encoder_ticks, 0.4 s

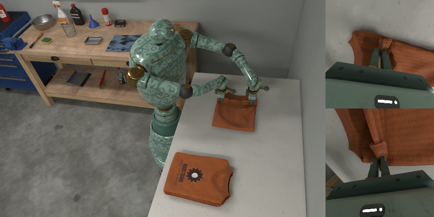R joints 78 -22 -103 54 110 -76 72, 384 209 54, -10 21 -97, 41 -88 -23, 8. L joints 80 31 -93 59 107 -97 -95, 568 294 54, -7 15 -99, 41 -90 -16, 7. Torso joints 351. Base. Camera 1167 -1019 1486, -54 45 -71, 74 65 -14
2935,1802,872,2659,3302,1183,2863,8,2953,2396,990,2722,3267,948,967,7,351,0,0,2048

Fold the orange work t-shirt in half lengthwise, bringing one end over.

2894,1781,873,2607,3282,1213,2820,7,2931,2395,989,2704,3243,969,947,8,351,0,0,2048
